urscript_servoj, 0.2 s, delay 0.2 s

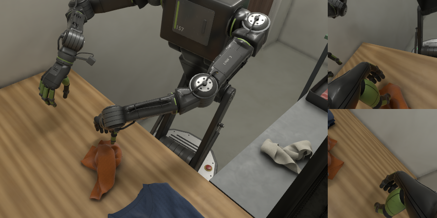R joints 55 52 -59 102 45 -69 46, 547 -257 138, -1 0 -100, 100 2 -1, 40, tips 15 19 124, 21 74 126, 4 75 125, -12 75 121, -28 77 109. L joints 69 0 -79 39 106 -80 -94, 502 -46 57, 0 0 -100, 59 81 0, 41, tips 15 -19 124, 21 -75 125, 4 -75 125, -13 -76 121, -28 -78 109. Torso joints 445. Base. Camera 1126 504 964, -65 -36 -67, -57 81 11
servoj([0.9622, 0.9109, -1.0354, 1.7881, 0.7773, -1.2113, 0.8003]) # right
rq_move(148) # right
set_thumb([0.015, 0.019, 0.124]) # right
set_index([0.021, 0.074, 0.126]) # right
set_middle([0.004, 0.075, 0.125]) # right
set_ring([-0.012, 0.075, 0.121]) # right
set_little([-0.028, 0.077, 0.109]) # right
servoj([1.2007, -0.0056, -1.3815, 0.6786, 1.8421, -1.3964, -1.6330]) # left
rq_move(146) # left
set_thumb([0.015, -0.019, 0.124]) # left
set_index([0.021, -0.075, 0.125]) # left
set_middle([0.004, -0.075, 0.125]) # left
set_ring([-0.013, -0.076, 0.121]) # left
set_little([-0.028, -0.078, 0.109]) # left
set_torso([0.445])
set_base([0.000, 0.000, 0.0000])

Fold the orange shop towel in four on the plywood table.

servoj([1.1804, -0.0320, -1.3851, 0.6222, 1.8263, -1.3919, -1.6776]) # left
rq_move(144) # left
set_index([0.021, -0.076, 0.125]) # left
set_middle([0.004, -0.076, 0.125]) # left
